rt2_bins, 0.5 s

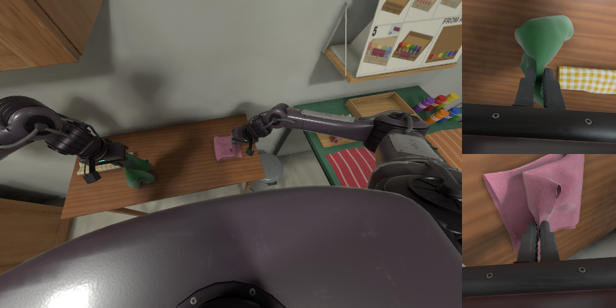R 495 -108 814, 29 41 -86, 12 88 46, 4. L 414 325 936, 11 0 -99, 0 100 0, 10. Base. Head -12 63. Camera 117 -12 1457, 44 -9 -89, -20 -98 0

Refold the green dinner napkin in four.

0 127 121 111 138 128 128 245 128 128 128 128 128 128 237 128 128 128 128 128
